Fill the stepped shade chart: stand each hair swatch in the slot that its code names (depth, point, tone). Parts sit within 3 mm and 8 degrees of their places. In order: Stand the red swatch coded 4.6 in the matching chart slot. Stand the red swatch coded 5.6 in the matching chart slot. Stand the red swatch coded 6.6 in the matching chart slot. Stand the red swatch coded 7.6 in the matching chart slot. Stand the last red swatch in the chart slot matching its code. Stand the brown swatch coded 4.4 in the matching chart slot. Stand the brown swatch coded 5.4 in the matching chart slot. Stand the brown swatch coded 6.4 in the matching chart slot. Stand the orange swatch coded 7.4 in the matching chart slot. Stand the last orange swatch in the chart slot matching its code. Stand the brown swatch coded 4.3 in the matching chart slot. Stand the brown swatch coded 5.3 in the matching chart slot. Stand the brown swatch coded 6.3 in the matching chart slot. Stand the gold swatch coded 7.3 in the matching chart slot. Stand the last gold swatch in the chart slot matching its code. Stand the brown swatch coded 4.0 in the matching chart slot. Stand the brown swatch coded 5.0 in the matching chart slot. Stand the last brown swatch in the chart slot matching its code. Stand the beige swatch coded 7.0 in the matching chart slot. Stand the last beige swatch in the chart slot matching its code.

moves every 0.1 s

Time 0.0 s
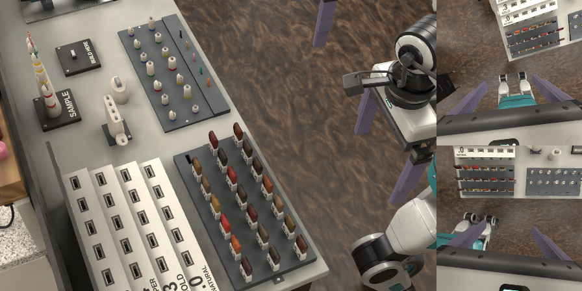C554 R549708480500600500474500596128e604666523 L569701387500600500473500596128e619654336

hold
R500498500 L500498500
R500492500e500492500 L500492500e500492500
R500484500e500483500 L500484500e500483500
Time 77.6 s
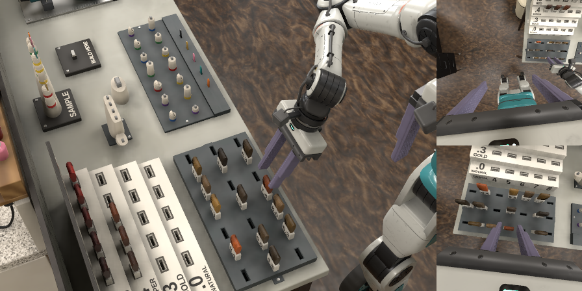C554 R532777431465593485461500592043e573729512 L578675359500600500444500583128e642627325

R499512500499500502500
R499525500498500505500
R500530500
R501529500
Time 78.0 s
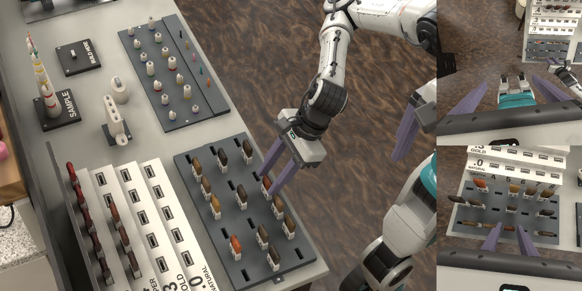C554 R532786431461591484461500592043e578731514 L578675359500600500444500583128e642627325

R500523500
R500515500500500500460
R500507500500500500460
R500503500500500500460
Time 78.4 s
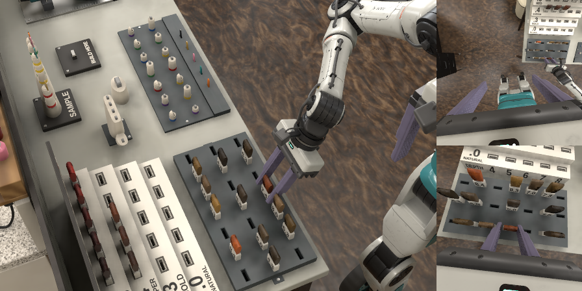C554 R532793431461591484460500592043e580733513 L578675359500600500444500583128e642627325

hold
R500500500500500500463
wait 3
R500500500
hold
hold
R500491500
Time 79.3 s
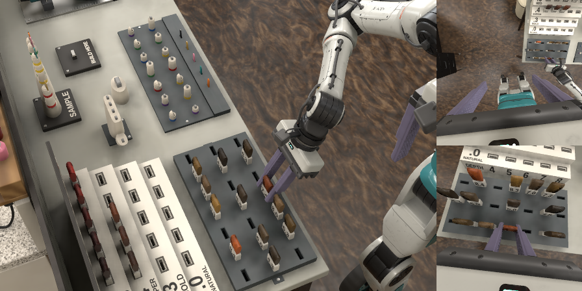C554 R532794431461591484460500592033e580734513 L578675359500600500444500583128e642627325

R500481500
R497471499
R491465497
R482463495
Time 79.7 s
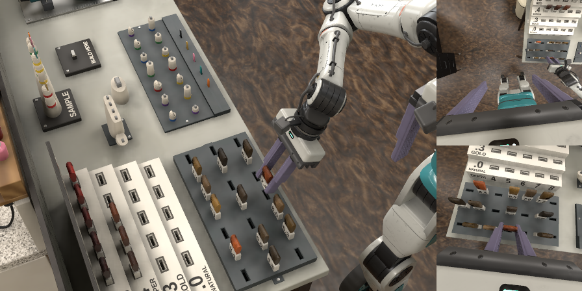C554 R530782430461591484461500592033e575731513 L578675359500600500444500583128e642627325

R472465493
R461475493
R452487493
R449496493
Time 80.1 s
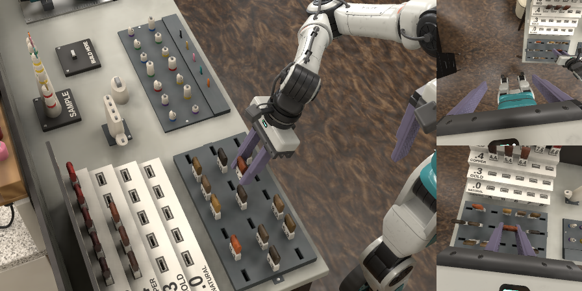C554 R514771427462591484460500592033e565730505 L578675359500600500444500583128e642627325

R449499494
R449501494
R448502494
R448503493
